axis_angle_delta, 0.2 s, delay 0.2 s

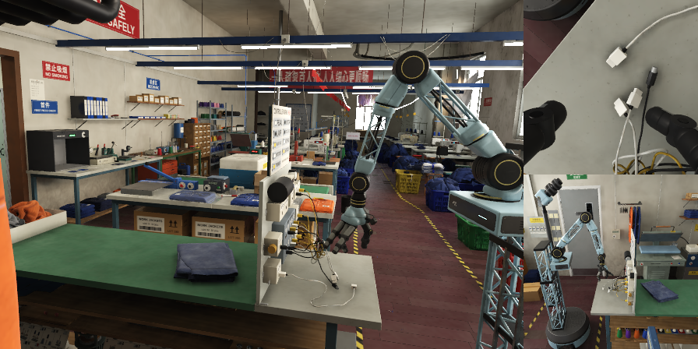R 547 -98 178, 0 -6 -100, 86 51 -3, 77, tips 0 -55 176, 30 125 157, 0 45 178, -30 125 157. Base. Camera 876 1412 702, 4 -99 -15, -100 -5 3

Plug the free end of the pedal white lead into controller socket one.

position: -0.3 2.1 -6.8; rotation: -0.42 -0.13 -0.90 20.8; gripper: 4.5; thumb: 0.0 1.6 0.0; index: 0.0 0.0 0.0; middle: 0.0 -1.8 0.0; ring: 0.0 0.0 0.0
base: 0.0 0.0 0.0
